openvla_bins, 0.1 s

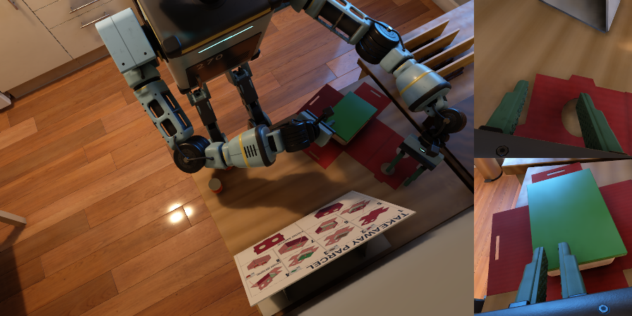R 288 -116 1055, 63 -29 72, 69 64 -35, 14. L 497 53 1026, -45 75 49, -69 -64 35, 54. Base. Camera 1038, -11 -39 -91

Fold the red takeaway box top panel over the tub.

128 128 128 128 128 128 33 128 129 131 128 128 128 126 128 128 128
